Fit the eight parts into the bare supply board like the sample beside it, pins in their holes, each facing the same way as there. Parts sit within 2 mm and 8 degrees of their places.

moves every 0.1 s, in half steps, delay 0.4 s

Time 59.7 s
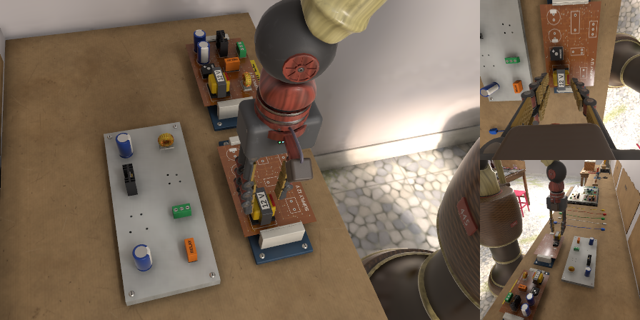C553 R517642343500600500597500526043e578487346

R430520458
R459542476498502504500
R482552491
R496542500
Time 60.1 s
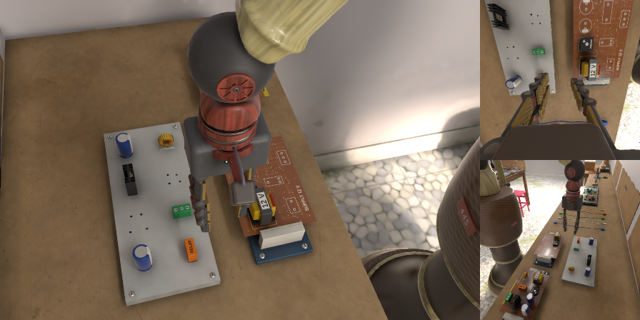C553 R500643334501600501596499526042e571492341

R500522502
R504508502
hold
hold
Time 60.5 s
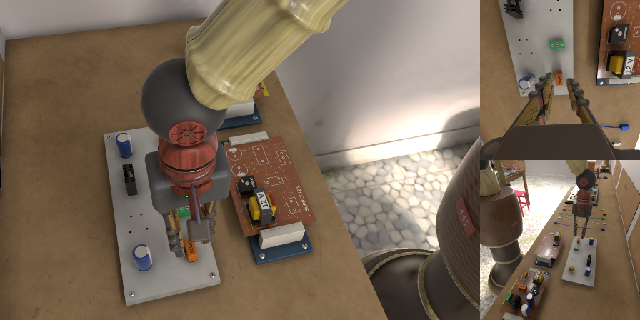C553 R491652328500600501597499525027e562502338

hold
R502506502
R502514502
R502518502
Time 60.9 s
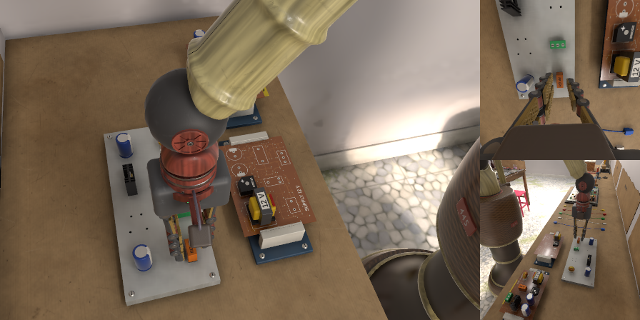C553 R491654328500600500597500525027e561504337

R502516502500498500482
R502512502
R502506502500500500500
hold
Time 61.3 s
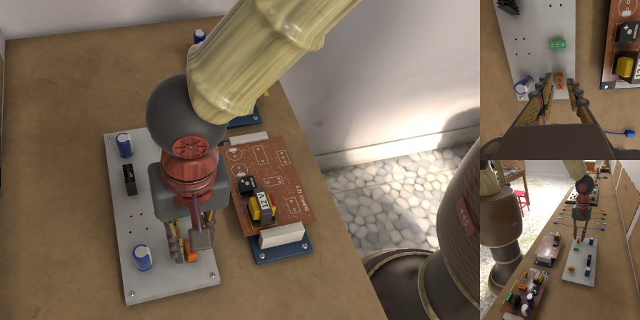C553 R491657328500600500597500525027e560505337

hold
hold
hold
hold
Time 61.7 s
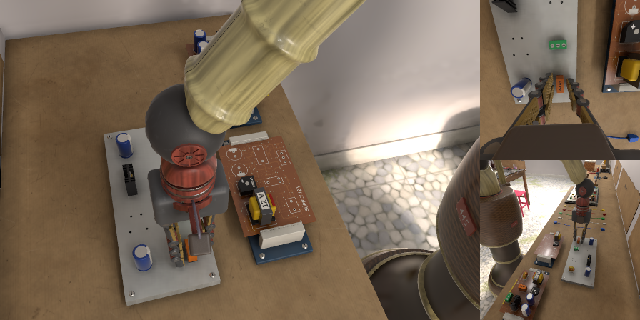C553 R491660328500600501597500526025e559508337

hold
R502488500500500500495
R504476502
R506446504500496500500
R513422511500488500500
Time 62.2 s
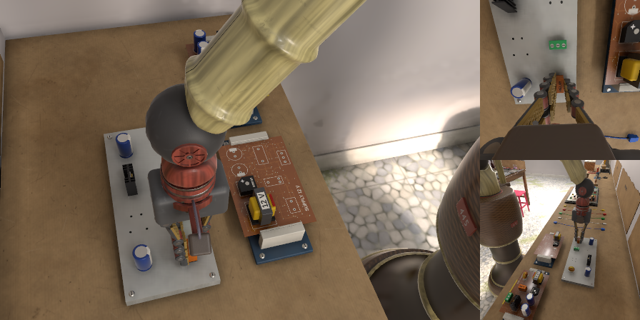C553 R491659329500600501597500526013e559508337

R525412523500468500500
R542424538500448498500
R555450553500428498500
R563476561500414498500
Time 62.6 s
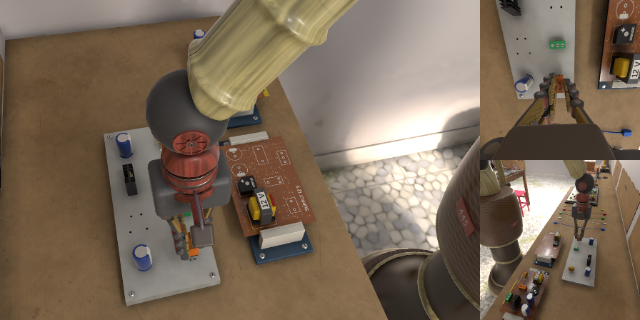C553 R492652329500600501596500528013e561504337

R567494564502410498500
R567496564502408498500
R569498564502406498500
R567498564502410500500
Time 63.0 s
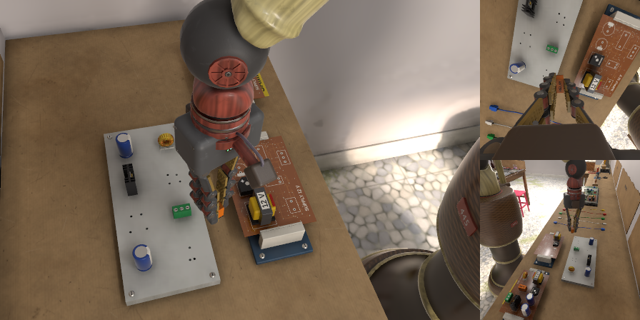C553 R501639338499600500575501566013e572491342

R559506555502422500500
R548516545502436498500
R529540528502458498500
R513556515502478500500
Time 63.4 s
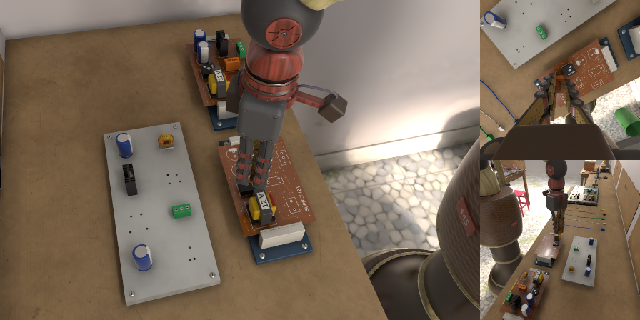C553 R515638351500600500516500599013e579485349

R506550506
R502528502
R504510500500500500500
hold
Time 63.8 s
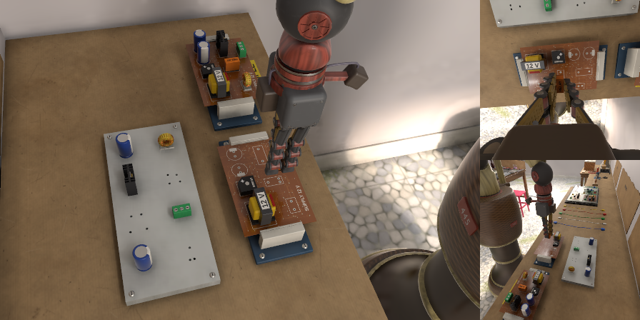C553 R524645359500600500476500597013e581485354

hold
hold
hold
R502498500
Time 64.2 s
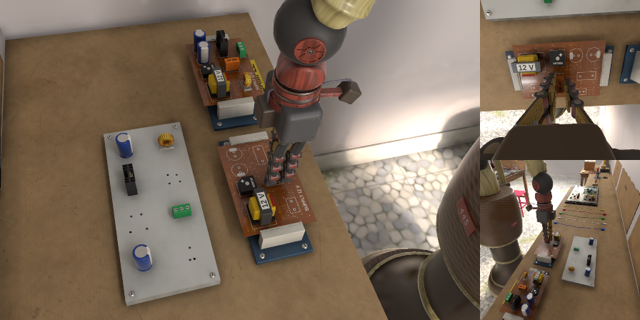C553 R524651360500600501474499597013e577490355

R502500502
R502504502
R502506500
R502506500
R502506500
hold
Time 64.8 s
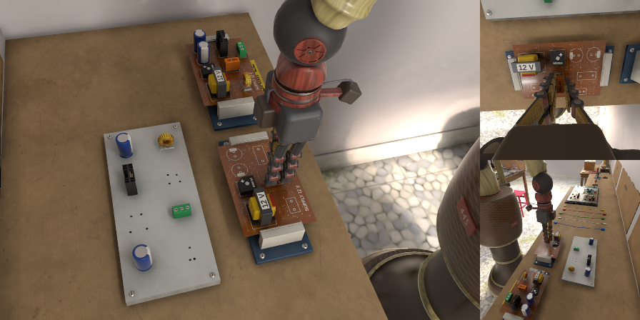C553 R524651360500600501474499597013e577490355

R502500502500498500500
hold
hold
R502498500500500500510
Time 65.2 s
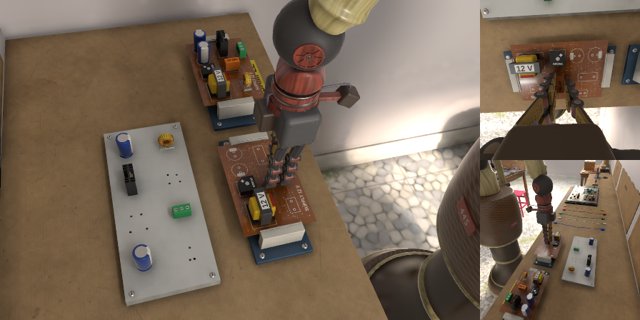C553 R524653360500600501474499597013e576491355

R502498500500500500507
hold
hold
hold
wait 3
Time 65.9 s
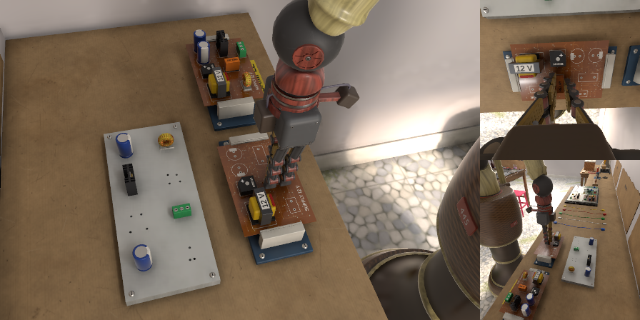C553 R524654360500600500473500596013e575492355

R502494502
R502486502
R502474500
R502452500
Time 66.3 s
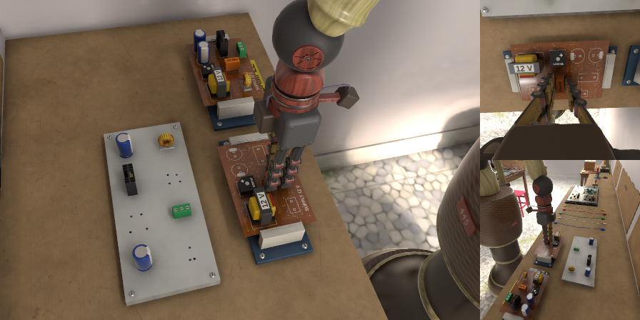C553 R524654360500600500473500596020e575492355

R498438498500500500506
R484450493
R465472486
R435488476
